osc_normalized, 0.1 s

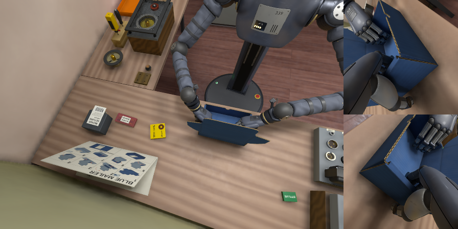R 566 -113 23, 32 -5 -95, -13 99 -10, 28, tips 15 26 124, 21 69 125, 4 69 125, -13 68 121, -27 70 109. L 518 104 19, 41 4 -91, -18 98 -3, 58, tips 15 -9 124, 21 -80 126, 4 -84 125, -13 -85 122, -27 -86 109. Base. Camera 885 -25 929, -30 -27 -91, -44 89 -11

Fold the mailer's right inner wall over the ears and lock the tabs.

[0.000, 0.000, 0.000, 0.000, 0.000, 0.000, 0.59, 0.009, 0.053, -0.013, -0.001, -0.024, -0.008, 0.000, 0.000, 0.000, 0.000, 0.000, 0.000, 0.000, 0.000, 0.000, 0.000, 0.000, 0.000, 0.000, 0.000, 0.000, -0.41, 0.000, 0.000, 0.000, 0.000, 0.000, 0.000, 0.000, 0.000, 0.000, 0.000, 0.000, 0.000, 0.000, 0.000, 0.000, 0.001, 0.000, -0.002]
